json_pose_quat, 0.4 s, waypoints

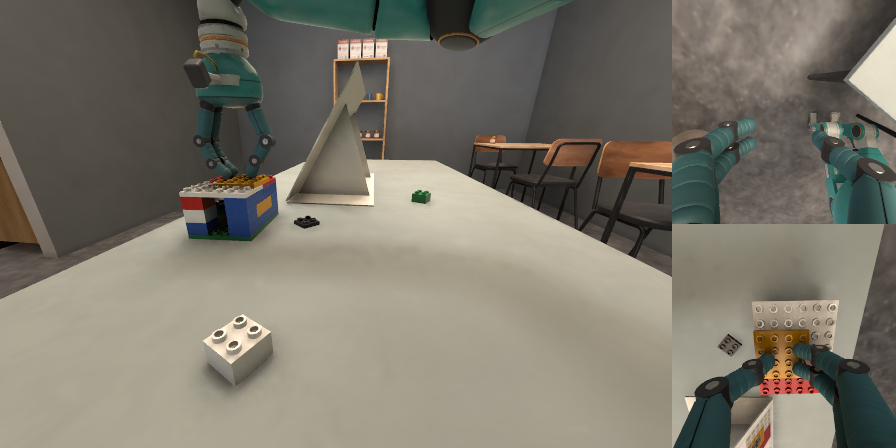R 597 -69 96, 2 1 -100, 47 88 2, 18, tips 0 -18 145, 12 17 146, -12 16 146. L 330 391 196, 0 0 -100, 0 -100 0, 60, tips 0 39 145, 12 -38 147, -12 -38 147. Base. Camera 171 -39 151, 85 -39 -35, -42 -91 0
{"right": {"position": [0.597, -0.069, 0.096], "rotation": [0.009, 0.244, 0.970, 0.006], "gripper": 0.018, "thumb": [0.000, -0.018, 0.145], "index": [0.012, 0.017, 0.146], "middle": [-0.012, 0.016, 0.146]}, "left": {"position": [0.330, 0.391, 0.196], "rotation": [0.001, 1.000, 0.001, 0.000], "gripper": 0.060, "thumb": [0.000, 0.039, 0.145], "index": [0.012, -0.038, 0.147], "middle": [-0.012, -0.038, 0.147]}, "base": [0.000, 0.000, 0.000]}

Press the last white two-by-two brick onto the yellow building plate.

{"right": {"position": [0.597, -0.069, 0.121], "gripper": 0.019, "index": [0.012, 0.018, 0.147], "middle": [-0.012, 0.018, 0.147]}, "left": {"position": [0.330, 0.391, 0.195], "index": [0.012, -0.039, 0.147], "middle": [-0.012, -0.039, 0.147]}}
